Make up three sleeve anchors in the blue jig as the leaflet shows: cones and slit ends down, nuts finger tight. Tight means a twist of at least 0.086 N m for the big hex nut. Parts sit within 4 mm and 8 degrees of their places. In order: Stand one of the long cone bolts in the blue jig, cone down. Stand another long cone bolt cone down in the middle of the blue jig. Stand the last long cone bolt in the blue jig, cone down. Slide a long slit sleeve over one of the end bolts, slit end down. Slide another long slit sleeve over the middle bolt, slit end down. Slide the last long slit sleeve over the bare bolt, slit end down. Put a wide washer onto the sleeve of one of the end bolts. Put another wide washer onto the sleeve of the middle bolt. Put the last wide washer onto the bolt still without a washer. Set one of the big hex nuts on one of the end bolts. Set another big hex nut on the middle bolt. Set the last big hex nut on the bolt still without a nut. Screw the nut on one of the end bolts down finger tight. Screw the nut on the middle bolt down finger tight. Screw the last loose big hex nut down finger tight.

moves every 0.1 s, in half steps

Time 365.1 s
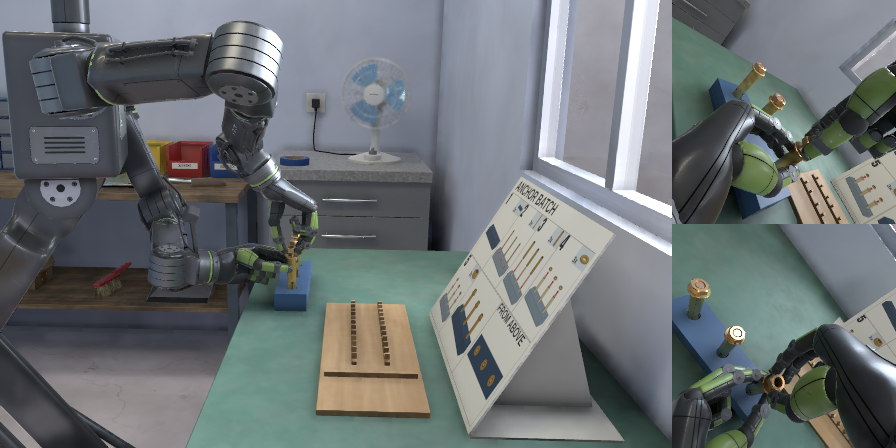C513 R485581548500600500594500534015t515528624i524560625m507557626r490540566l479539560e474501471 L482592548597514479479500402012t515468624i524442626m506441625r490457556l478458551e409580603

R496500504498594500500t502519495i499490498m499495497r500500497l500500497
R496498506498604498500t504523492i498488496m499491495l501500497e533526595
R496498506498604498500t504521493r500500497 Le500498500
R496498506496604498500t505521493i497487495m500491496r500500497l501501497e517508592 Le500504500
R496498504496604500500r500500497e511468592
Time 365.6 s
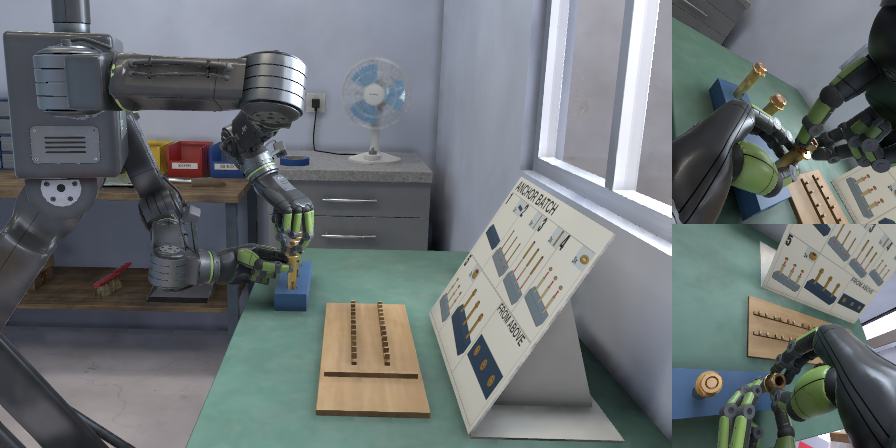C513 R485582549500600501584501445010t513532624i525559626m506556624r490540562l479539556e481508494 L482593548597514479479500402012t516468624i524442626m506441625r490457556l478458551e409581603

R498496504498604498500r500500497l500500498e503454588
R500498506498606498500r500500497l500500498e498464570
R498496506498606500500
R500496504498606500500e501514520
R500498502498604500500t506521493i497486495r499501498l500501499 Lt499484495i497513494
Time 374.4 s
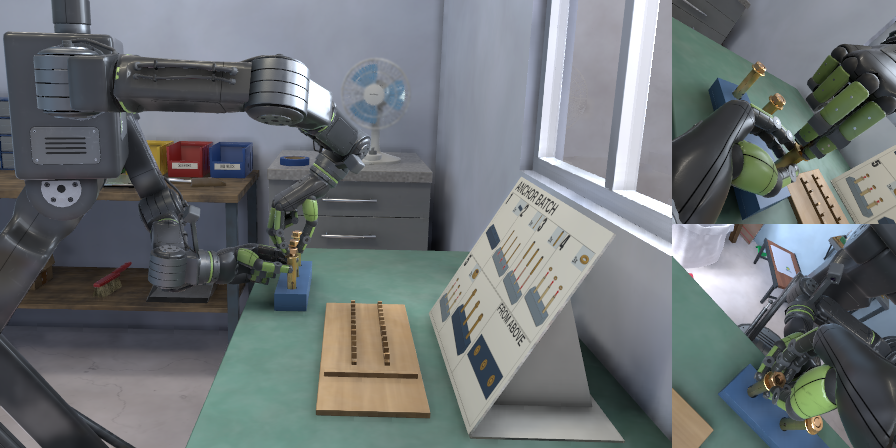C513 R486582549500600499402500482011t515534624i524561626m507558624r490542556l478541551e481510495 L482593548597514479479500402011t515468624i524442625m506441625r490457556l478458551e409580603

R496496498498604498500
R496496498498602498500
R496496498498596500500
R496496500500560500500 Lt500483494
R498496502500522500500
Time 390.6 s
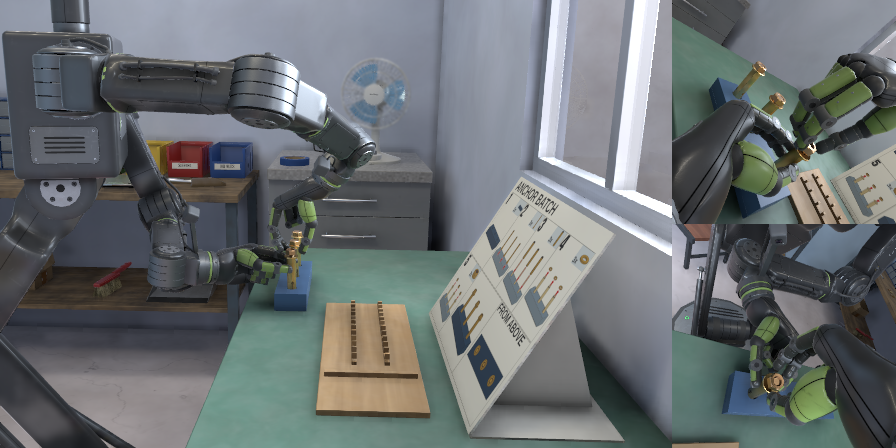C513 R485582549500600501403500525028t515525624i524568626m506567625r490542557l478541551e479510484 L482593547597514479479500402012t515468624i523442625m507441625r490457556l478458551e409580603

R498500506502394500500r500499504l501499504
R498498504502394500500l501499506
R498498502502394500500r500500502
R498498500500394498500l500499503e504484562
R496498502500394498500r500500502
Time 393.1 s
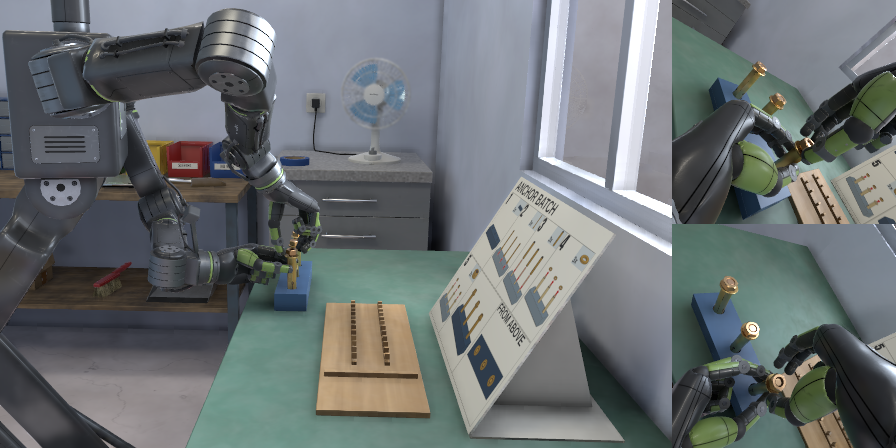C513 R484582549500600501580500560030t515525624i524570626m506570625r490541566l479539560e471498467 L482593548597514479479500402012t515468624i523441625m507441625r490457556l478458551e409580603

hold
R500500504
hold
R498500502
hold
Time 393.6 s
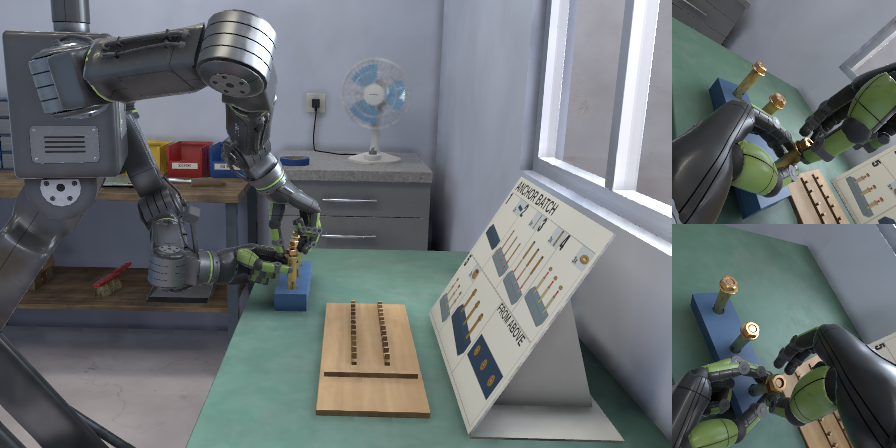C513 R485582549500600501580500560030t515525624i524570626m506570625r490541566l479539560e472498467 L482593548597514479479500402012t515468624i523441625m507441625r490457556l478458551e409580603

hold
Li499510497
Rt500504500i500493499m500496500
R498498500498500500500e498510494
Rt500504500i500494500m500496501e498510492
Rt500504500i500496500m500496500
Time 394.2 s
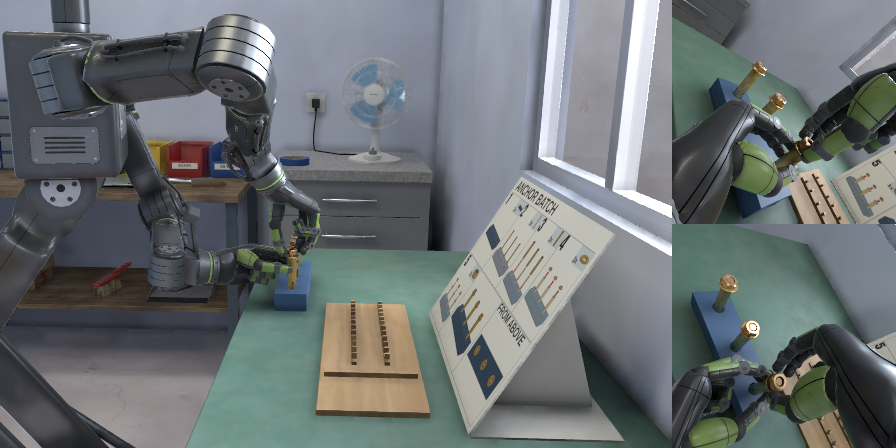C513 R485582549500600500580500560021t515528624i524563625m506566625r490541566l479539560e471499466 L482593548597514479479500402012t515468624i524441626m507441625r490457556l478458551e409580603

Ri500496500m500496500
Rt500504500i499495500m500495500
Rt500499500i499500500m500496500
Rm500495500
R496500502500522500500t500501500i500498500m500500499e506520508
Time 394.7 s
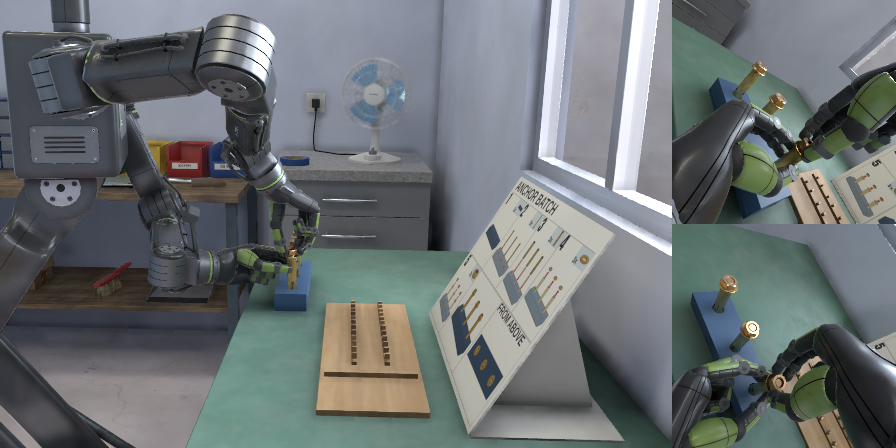C513 R485582549500600500580500560017t515529625i524561626m506560625r490541566l479539560e471499466 L482593548597514479479500402012t515468624i524441626m507441625r490457556l478458551e409580603

R496500502498562498500t501511498i499494499m500498499r500500499l500500499
R496500504498590498500t501516495i499491497m500495497r500500497l501500497
R496498506498600498500t502519494i498489496m499492497
R496498504498604498500t503519494i498488496m499491496r500500497l501501497e533522601 Le500502498
R496496504496604498500t504520493r500500497
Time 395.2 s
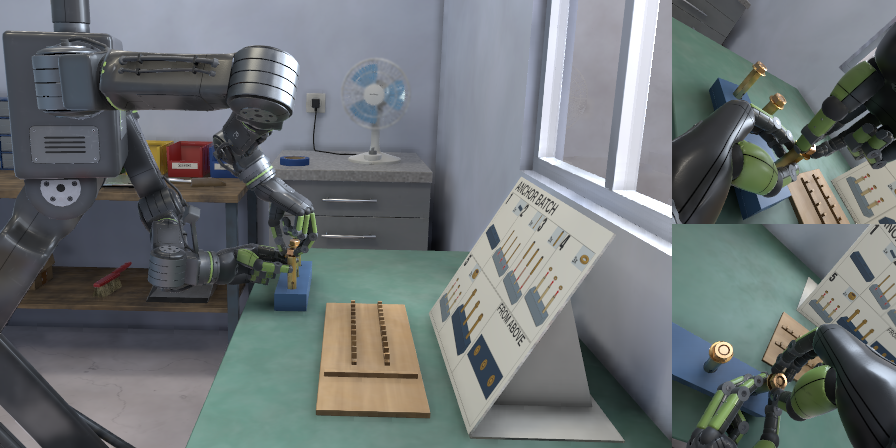C513 R485583549500600501599501486011t513532624i524560626m506558624r490541562l479539556e479508484 L482593548597514479479500402011t516468624i525441626m507441625r490457556l478458551e408580603

R496496506496604498500i498488495l500500498e519500597 Le502500498
R496496506496604498500r500500497l500500498e511472598
R498496504496606498500t505519493i497487495l500500498e505460586 Lt501484495i497512496
R498494504498606498500e498466572
R498494504498604498500r500501498l500501498
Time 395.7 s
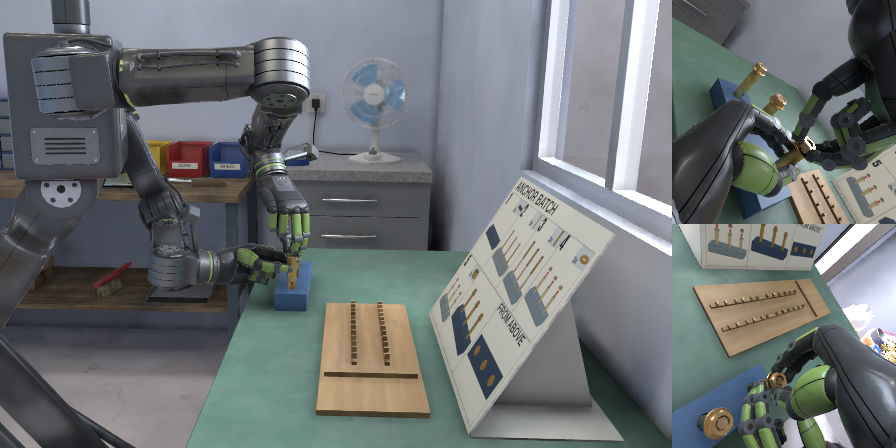C513 R485583549500600500544500410011t514533624i524561626m505558624r490540559l479540553e481503507 L482593548597514479479500402011t516467624i524441626m507441625r490457556l478458551e409581603

R500496504498604498500e499498528
R500496504498606500500e499496520
R500496504498604498500r499501499l500501499
R500496502500602498500
R500496500500602500500
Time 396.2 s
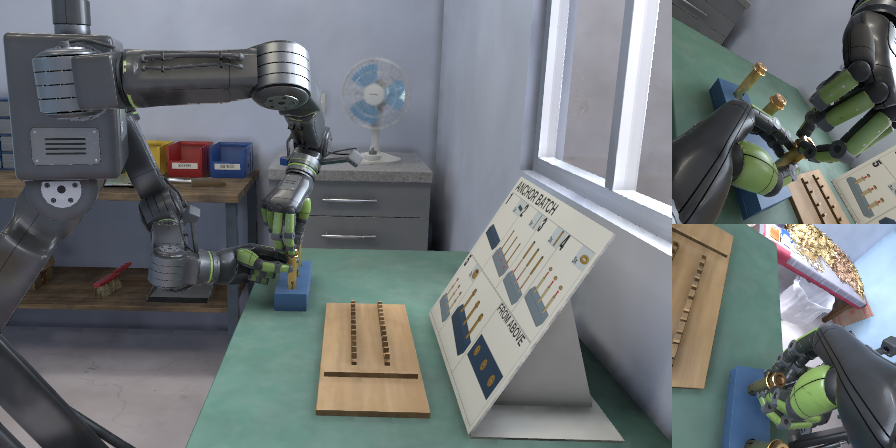C513 R485583550501600500450500413011t515533624i524561626m505558624r490542557l478542551e481505509 L482593548597514479479500402011t516467624i524441626m507441625r490457556l478458551e409581603

R500496498498604500500
R498496498498604498500
R498496498498602498500
R498496498498602498500
R498496498498602498500
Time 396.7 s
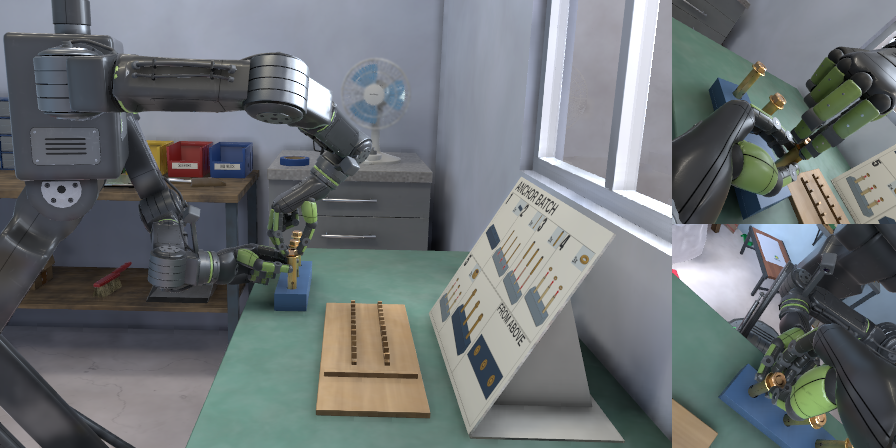C513 R486583549500600499400500493011t515533624i524561626m505557624r490542556l478542551e481509493 L482593548597514479479500402011t516468624i524441626m507441625r490457556l478458551e409581603

R496496498498604498500
R496496498500584500500
R496496500500544500500
Rt502518494i498485495m500494498r500501499
hold
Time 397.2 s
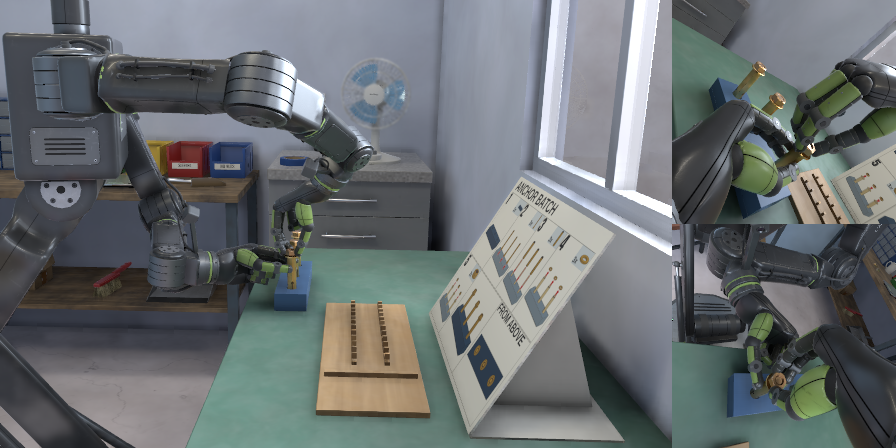C513 R485583549500600499413500549011t515533624i524561626m505557624r490542556l478542551e478509479 L482593548597514479479500402011t516468624i524441626m507441625r490457556l478458551e409581603

R498496502
hold
hold
R496494500
hold
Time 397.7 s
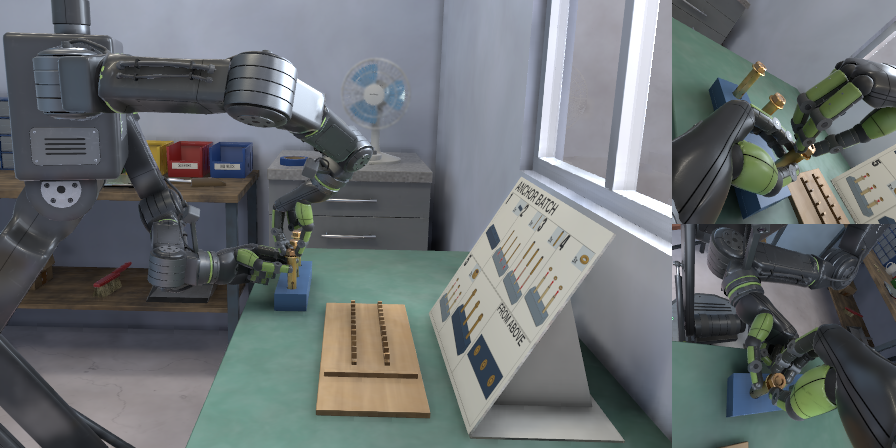C513 R485583549500600500413500549011t515532624i525560626m505557624r490543556l478542551e477509479 L482593548597514479479500402011t516468624i524441626m507441625r490457556l478458551e409581603

hold
hold
R498494500t502516495i497488496m500496498
Rt501506498i499496498m500498499
Rt500499500i500501500m500501500
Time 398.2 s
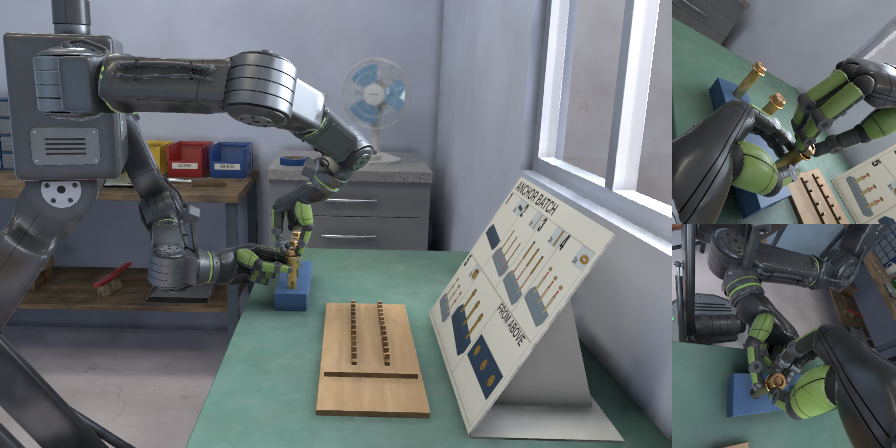C513 R485583548500600500413500549012t515532624i524560626m505557625r490543556l478542551e477509479 L482593548597514479479500402011t516468624i524441626m507441625r490457556l478458551e409581603

R498494502500494500500t500497500i500503500m500503500
R498494502502460500500t500496500i500505500m500505500
R498498502502422500500t500492500i500510499m500510500r500499502l500500502
R498500504502404502500t500495500i500507499r500498506l500499503 Lt500484495i498512495
R498498506500402502500i499503500m501506501r500499504l500499503
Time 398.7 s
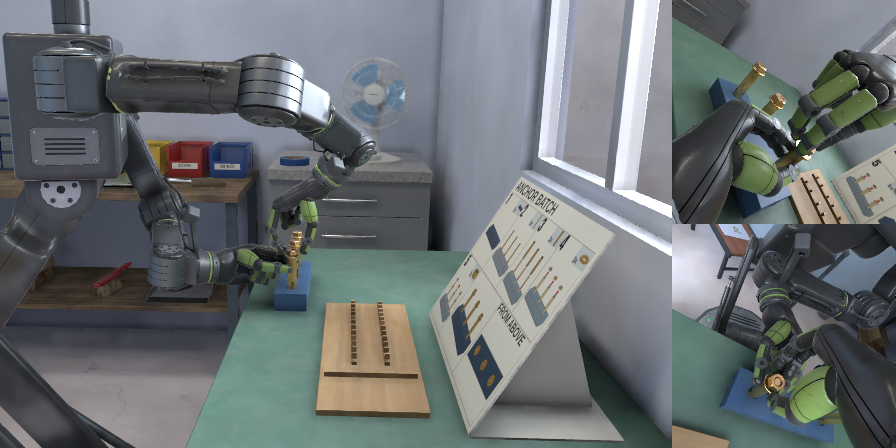C513 R485582549500600501400500503029t515524624i524570625m505567625r490541558l478541553e480510490 L482593548597514479479500402011t515468624i524442626m507441625r490457556l478458551e409581603

R496498504500400500500r500499503l501498505
R496498502502400500500r500500502
R496498502502402500500l500500503e504486558
R498498502500402500500r500500502l500500502
R498498502500400500500r500500502
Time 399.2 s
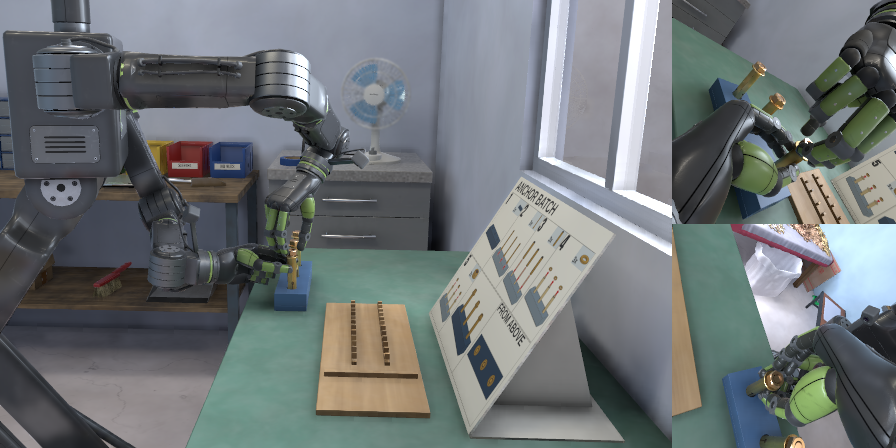C513 R485582549500600500438500422030t515524624i523569626m506569625r490541563l478540558e482508506 L482593548597514479479500402011t515468624i524442626m507441625r490457556l478458551e409580603

R496498502500402500500r500500502
R496498500502402500500r500500502
R496498500502402502500l501500501e498472506
R496498500500402502500
R496498502502402500500
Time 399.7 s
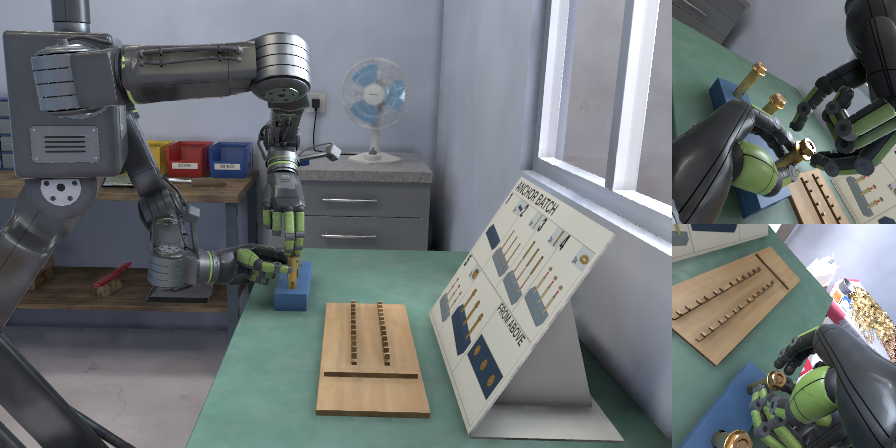C513 R485582549500600500526500403030t515524624i523569626m506569625r490541565l479539560e481501509 L482593548597514479479500402011t515468624i524442626m507441625r490457556l478458551e409580603

R498498500502404500500
R498498498502404500500
R498498498502404500500e493464462
R498498498500410500500
R498498500500442500500
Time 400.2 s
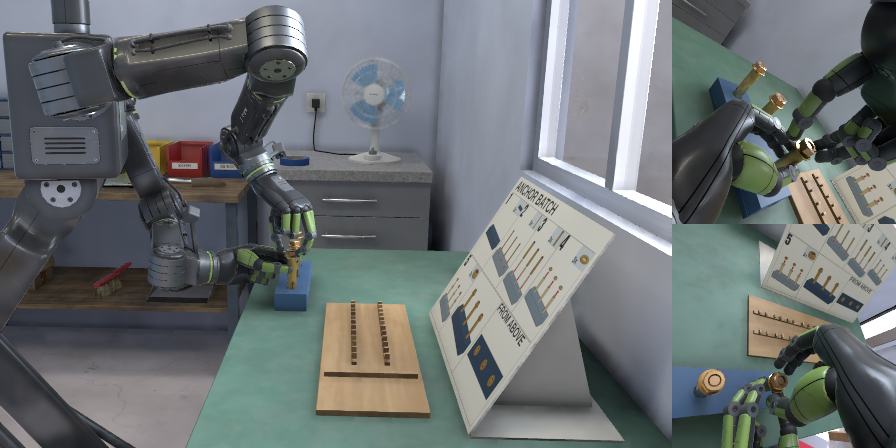C513 R484582549500600500592500460030t515524624i523569626m506569625r490541566l479539560e480493500 L482593548597514479479500402011t515468624i524442626m507441625r490457556l478458551e409581603

hold
R498498502500498500500
hold
hold
hold
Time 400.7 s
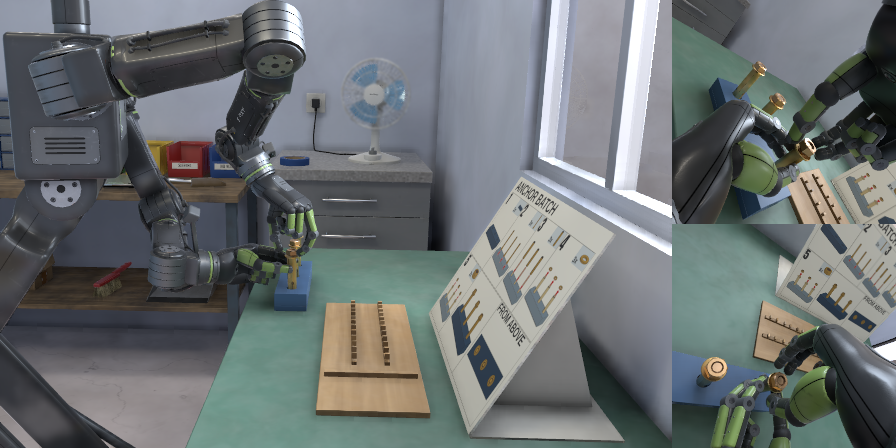C513 R484582549500600500595500469030t515524624i523569626m506569625r490541566l479539560e480492499 L482593548597514479479500402011t515468624i524442626m507441625r490457556l478458551e409581603

hold
R500498502
hold
hold
hold
R498500498t500504500i500494500m500495500
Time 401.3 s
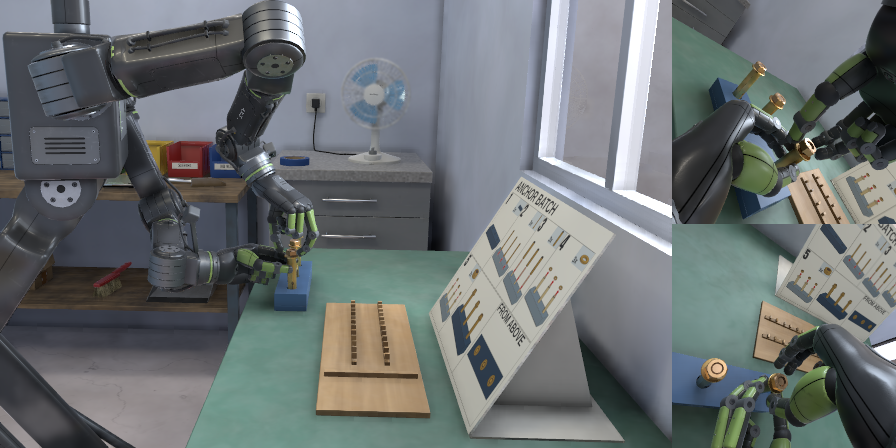C513 R484582549500600500595500469030t515524624i523569626m506569625r490541566l479539560e480492499 L482593548597514479479500402011t515468624i524442626m507441625r490457556l478458551e409580603

R498500494
R498500496502500500500t500504501i500494500m500494500
Rt500504501i500494500m500494500 Lt501483494i498511496m499507497
Rt500505500i500494500m500494500
Rt500507499m500494499
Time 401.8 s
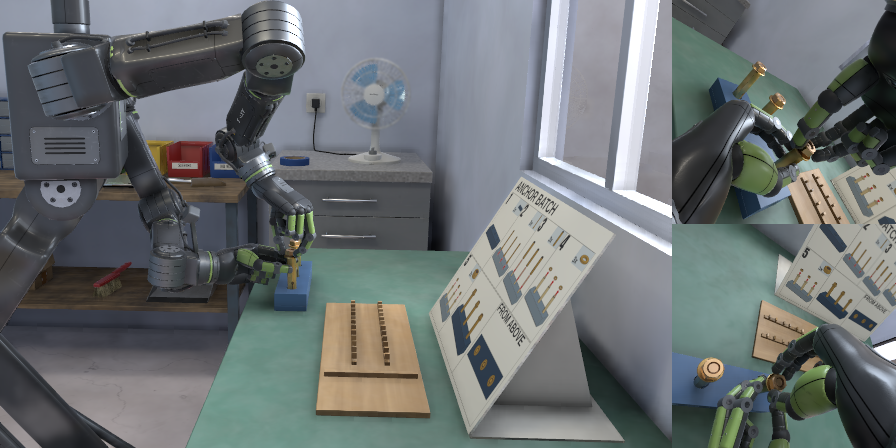C513 R484583548500600501595500469016t515530625i524561626m506561626r490541566l479539560e480492497 L482593548597514479479500402011t515468624i524442626m506441625r490457556l478458551e409581603

Ri500496499m500498499
R498498502500508500500t501513496i499493497m499495497r500500499l500500498
R498498502498544500500t502521493i498489496m499491496r500500497
R498500504498584500500t503523491i497487495m499490495l501500497
R498498506498606500500t504522492i497486495m500491496r500500497
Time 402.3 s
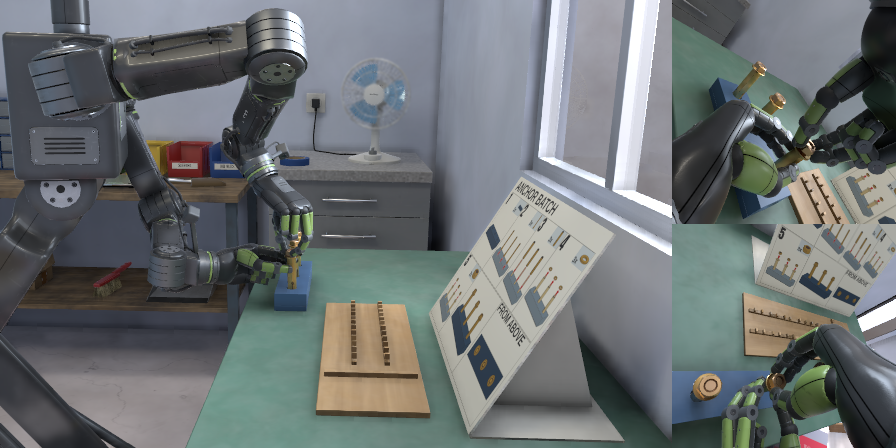C513 R485583548500600501580500440011t514533624i524560626m506559625r490541563l479539558e481496503 L482593548597514479479500402011t515468624i525442626m506441625r490457556l478458551e409581603

R496498506498610500500r500500497l501500498
R496498504496608500500t504521493l500500498e503532532
R498498502496608500500r500500497l500500498
R498498502498610498500
R498498502498608498500r500501497l500501498
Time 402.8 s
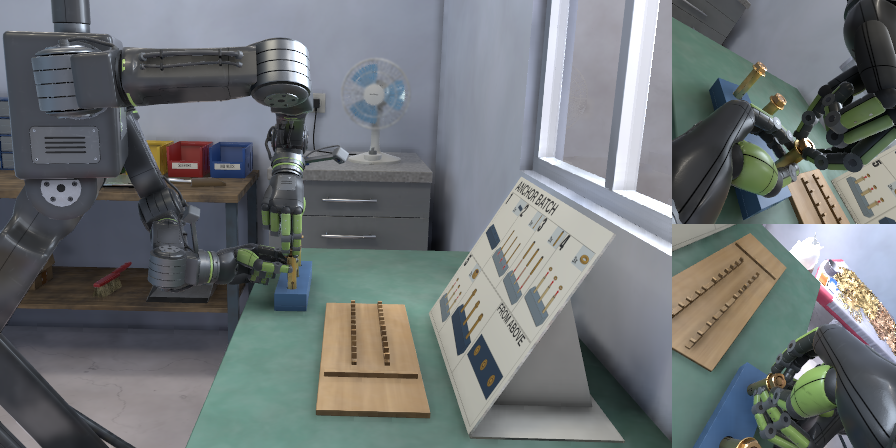C513 R485583549500600500491500400011t514533624i524560626m506559625r490540559l479540554e481505509 L482593548597514479479500402011t515468624i525442626m506441625r490457556l478458551e409580603

R500498502498608500500
R500498500498608500500
R500498500498608498500i497485494r500501498l500501498
R500498498498608498500e498508448
R498498498498606500500
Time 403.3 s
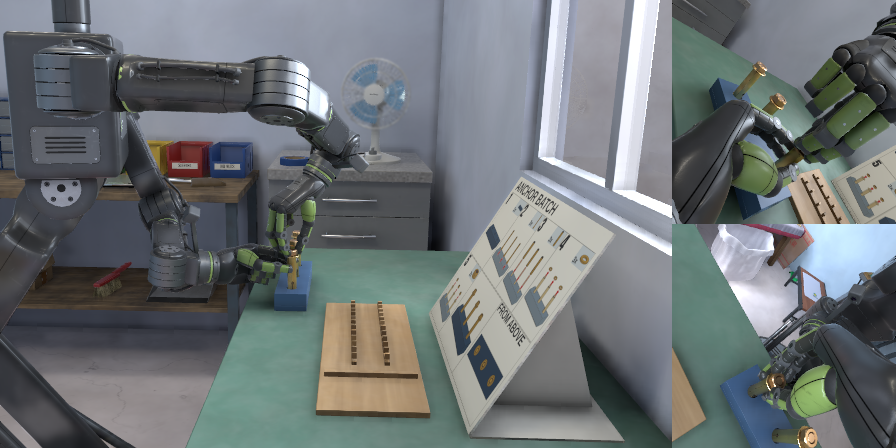C513 R485583549500600500410500456011t514533624i524560626m506558625r490542556l478541551e481510500 L482593548597514479479500402011t515468624i525442626m506441625r490457556l478458551e409580603

R498498498498608498500
R496498498498608498500
R496498498498606500500t505521493r499501500 Lt501484495i497513495
R496498498498608500500
R496500498498600498500
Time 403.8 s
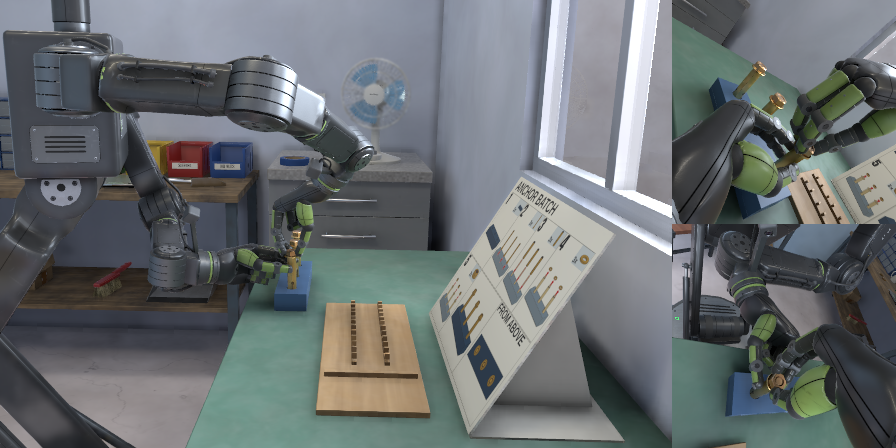C513 R485583548500600500415500553011t514533624i524560626m506558624r490543556l478541551e477511477 L482593548597514479479500402011t515468624i524442626m506441625r490457556l478458551e409580603

R496500498498564500500
R496498500500522500500
hold
R498500502
Rt506522492m500493497
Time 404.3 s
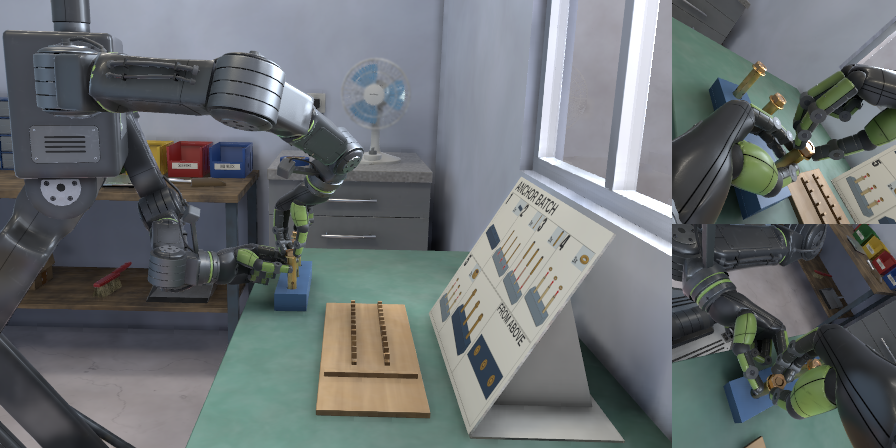C513 R485583548500600500434500575011t514533625i524560626m506558624r490543556l478541551e474510470 L482593548597514479479500402011t515468624i524442626m506441625r490457556l478458551e409580603

hold
R496498500t503511497i499493498m500496499
Rt499500500i500499500m499500500
R498498500t499498500i500502500m500502500
Rt500496500i500504500m500504500
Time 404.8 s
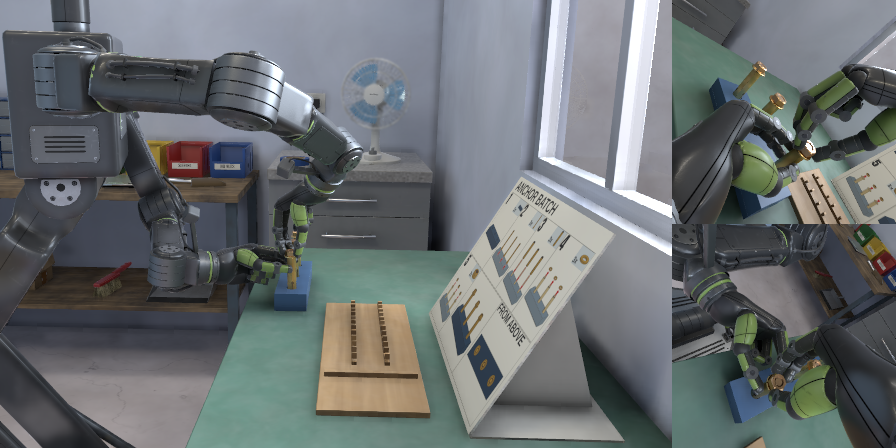C513 R485583548500600500433500574014t514530625i524561626m506559624r490543556l478541551e474510470 L482593548597514479479500402011t515468624i524442626m506441625r490457556l478458551e409580603

R498498502500478500500t500492499i500510499m500510500r500499502l500499501
R498498502502436500500t501493499i500508499m500511500r501497503l501497503e524504555
R500496504502404500500t501497500m500508501r500498506l501498505
R500496506502394500500i499501500m500502501r500499504l500499503
R498498506502394500500l500500502
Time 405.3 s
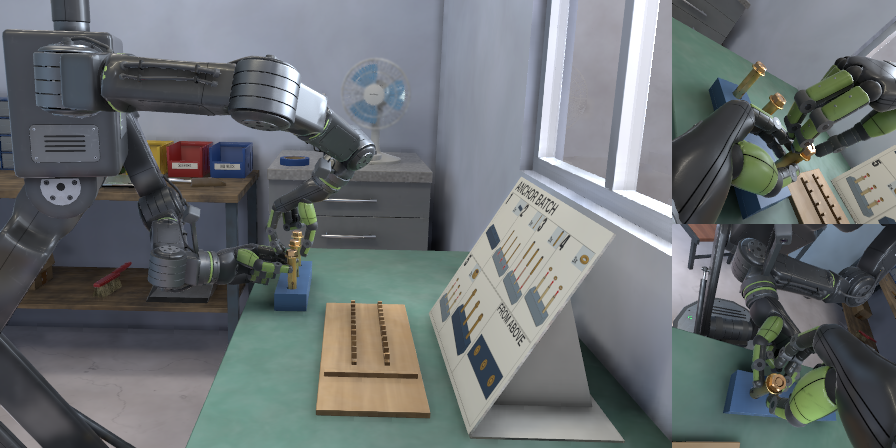C513 R485583548500600501403500523032t515524624i524570625m506571625r490540561l478539555e479511485 L482593548597514479479500402011t515468624i524442626m506441625r490457556l478458551e408580603

R498496504502396500500r500500502l501500502
R496496502502394500500l501500502
R496496502500394500500r500500502
R498498502500394500500r500500502l500500502e504482562
R498498504500396500500r500500502
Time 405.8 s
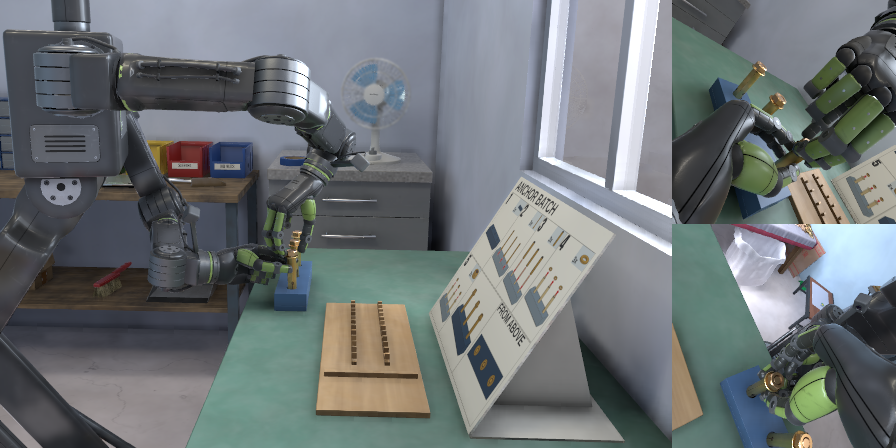C513 R485583549500600501427500431031t515524625i523570625m506570625r490540564l479539558e482509504 L482593548597514479479500402011t515468624i524442626m506441625r490457556l478458551e409580603

R496498502500396500500r500500502
R498496502502396500500
R498498500502396500500
R496498500502396500500
R496498500502396500500e498464492
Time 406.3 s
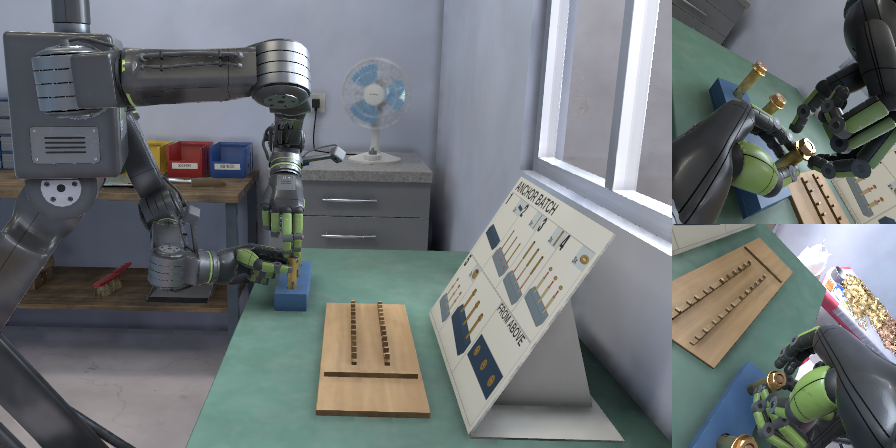C513 R485583549500600500517500402031t515524625i523570625m506570625r490540566l479539559e481503508 L482593548597514479479500402011t515468624i524442626m506441625r490457556l478458551e409580603

R498498500502396500500
R498498500502396500500
R498498500502398500500
R498498498502396500500
R498498498502396500500e490482422
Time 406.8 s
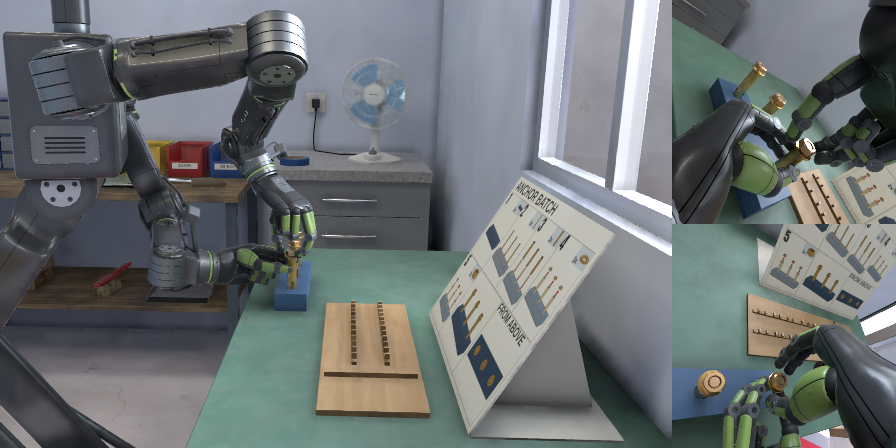C513 R484583549500600500592500460031t515524625i523570625m506570625r490540566l479539559e480494499 L482593548597514479479500402011t515468624i524442626m506441625r490457556l478458551e409580603

R498498498502396502500e483512394
R498500498502396502500e472544363
R500500498502420500500e469552385
R502498498502462498500
hold
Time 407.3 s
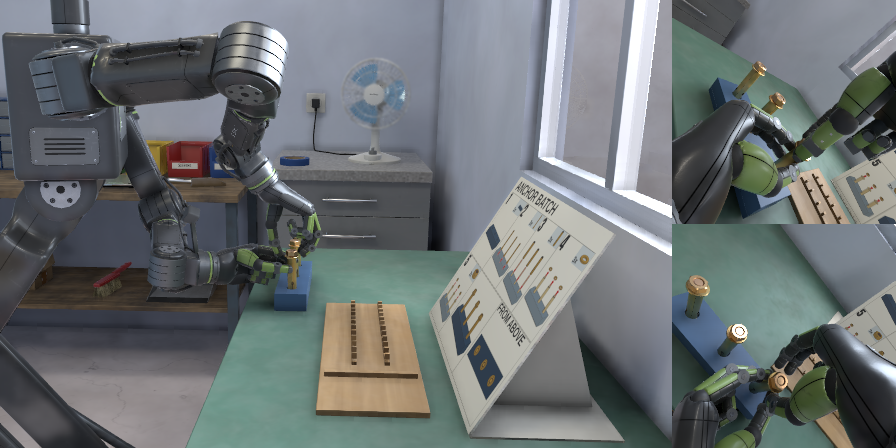C513 R484583548500600500594500535031t515524625i523570625m506570625r490540566l479539559e475501473 L482593547597514479479500402011t515468624i524442626m506441625r490457556l478458551e409581603

hold
hold
Lt501483495m500506498
hold
R498500498
